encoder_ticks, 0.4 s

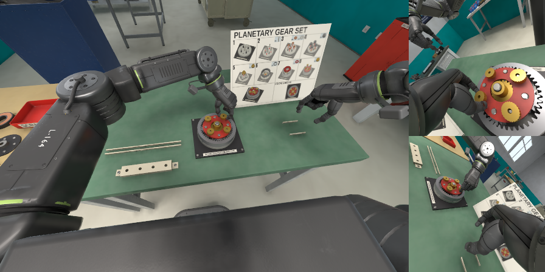R joints 125 106 -102 133 101 -75 -5, 352 -341 181, 1 0 -100, 82 58 1, 25, tips 12 13 105, 12 66 106, 5 36 62, -9 33 55, -18 33 50. L joints 88 4 -91 70 122 -71 -66, 460 -124 85, 0 0 -100, 58 82 0, 12, tips 14 -23 105, 13 -56 105, 5 -38 52, -9 -36 47, -18 -35 43. Torso joints 643. Base. Head -7 57. Camera 123 -11 480, 54 -6 -84, -12 -99 0
3467,3249,887,3558,3203,1200,1987,25,12,13,105,12,66,106,5,36,62,-9,33,55,-18,33,50,3051,2094,1011,2841,3437,1244,1301,12,14,-23,105,13,-56,105,5,-38,52,-9,-36,47,-18,-35,43,643,0,0,2048,1972,2695

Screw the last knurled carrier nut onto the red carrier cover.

3466,3252,886,3558,3202,1201,1985,25,13,13,105,12,66,106,5,37,62,-9,33,55,-18,33,50,3209,2182,816,3128,3174,1631,2085,16,14,-19,105,13,-59,105,5,-38,52,-9,-36,47,-18,-35,42,644,0,0,2048,1972,2695
